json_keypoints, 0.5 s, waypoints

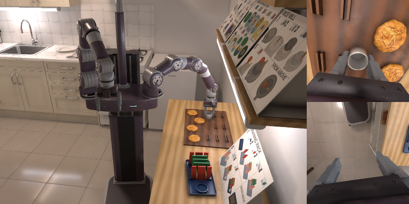R 346 -38 389, 0 0 -100, 0 100 0, 94. L -165 621 41, 0 0 -100, -18 -98 0, 49. Base. Camera 1459 144 998, -89 3 -46, 4 100 0
{"right": {"points": [346.1, -37.5, 509.1, 346.1, -94.7, 389.2, 346.0, 19.3, 389.0]}, "left": {"points": [-164.8, 620.2, 160.7, -171.4, 586.5, 40.7, -158.9, 654.6, 40.8]}, "base": [0.0, 0.0, 0.000]}

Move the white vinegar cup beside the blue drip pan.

{"right": {"points": [346.2, -37.4, 509.1, 346.0, -94.5, 389.2, 346.0, 19.5, 389.0]}, "left": {"points": [-158.7, 618.3, 196.8, -164.7, 587.0, 76.8, -153.4, 650.2, 76.9]}, "base": [0.1, 0.1, 0.000]}
